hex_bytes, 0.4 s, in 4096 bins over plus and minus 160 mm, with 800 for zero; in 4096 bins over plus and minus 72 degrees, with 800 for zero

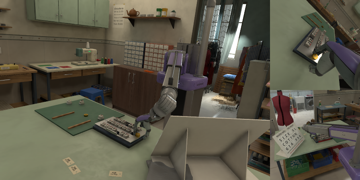R 69 472 849, -1 100 1, -75 -1 66, 45, tips 15 25 121, 26 83 123, 6 86 125, -9 32 78, -18 32 70. Base. Camera 518, 2 27 96, 100 -8 0

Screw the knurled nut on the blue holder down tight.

8087E27FF800800800E528008008007F47897CE7FD7847B2800800800800800800800800800
